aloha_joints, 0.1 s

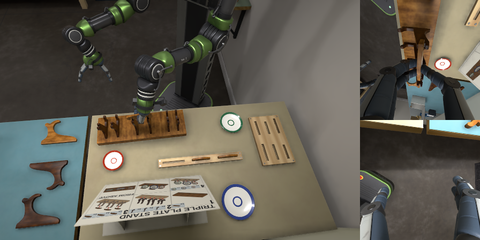R joints 16 2 90 25 -108 30, 487 -283 939, 33 -1 -94, 64 -73 23, 126, tips 0 -75 146, 12 74 147, -12 74 147. L joints -14 10 99 -17 -75 -123, 584 91 1058, 9 -31 -95, 79 60 -12, 1, tips 0 8 144, 12 -10 146, -12 -10 146. Torso joints 829. Base. Camera 836 407 1759, -41 -21 -89, -52 86 4
[-0.238, 0.169, 1.722, -0.295, -1.317, -2.144, 0.01, 0.000, 0.008, 0.144, 0.012, -0.010, 0.146, -0.012, -0.010, 0.146, 0.287, 0.031, 1.563, 0.432, -1.879, 0.520, 1.00, 0.000, -0.075, 0.146, 0.012, 0.074, 0.147, -0.012, 0.074, 0.147, 0.829, 0.000, 0.000, 0.000]

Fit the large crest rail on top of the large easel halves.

[-0.221, 0.174, 1.707, -0.259, -1.310, -2.168, 0.00, 0.000, -0.020, 0.126, 0.012, 0.013, 0.133, -0.012, 0.013, 0.133, 0.287, 0.031, 1.563, 0.432, -1.879, 0.520, 1.00, 0.000, -0.075, 0.146, 0.012, 0.074, 0.147, -0.012, 0.074, 0.147, 0.829, 0.000, 0.000, 0.000]
